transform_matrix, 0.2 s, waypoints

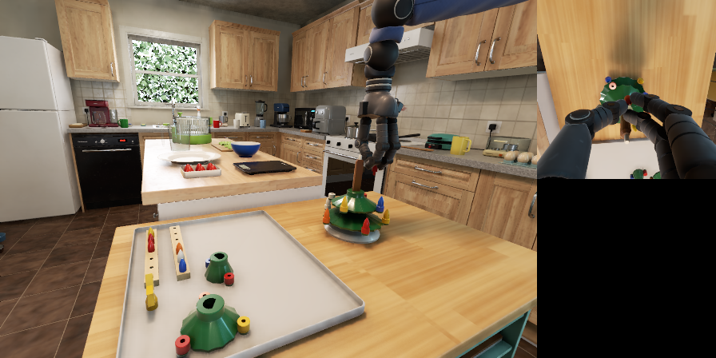R 651 -396 197, -6 0 -100, -91 40 6, 0, tips 0 -9 177, 15 15 178, -15 5 176. Base. Camera 370 261 318, 69 -67 -26, -69 -72 3
matrix: -0.404 -0.913 -0.062 0.651 -0.915 0.404 0.000 -0.396 0.025 0.057 -0.998 0.197; gripper: 0.000; thumb: 0.000 -0.009 0.177; index: 0.015 0.015 0.178; middle: -0.015 0.005 0.176
base: 0.000 0.000 0.000

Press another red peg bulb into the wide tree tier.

matrix: -0.412 -0.909 -0.059 0.670 -0.911 0.413 -0.010 -0.408 0.033 0.050 -0.998 0.174; thumb: 0.000 -0.002 0.174; index: 0.015 0.004 0.174; middle: -0.015 0.004 0.175
base: 0.000 0.000 -0.001
